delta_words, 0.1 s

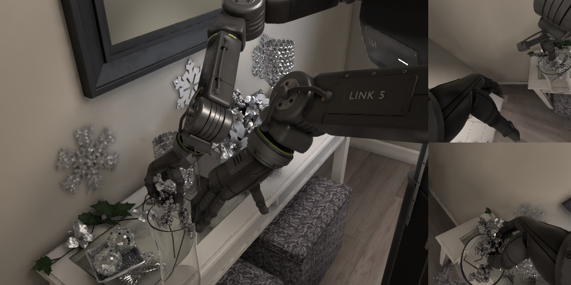R -122 505 628, -1 100 -9, -93 2 38, 38, tips 12 15 105, 20 65 105, 6 66 105, -9 36 47, -18 35 42. L 7 395 444, 0 100 0, 99 0 13, 81, tips 13 10 103, 18 -89 104, 3 -90 105, -11 -90 102, -24 -88 86. Camera 1525, -2 52 85, 100 5 0

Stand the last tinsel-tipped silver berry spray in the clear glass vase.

R down 32 tipaway 0 close 15t500515497i499493499m500493499r500499500l500500500 L right 0 tipaway 0
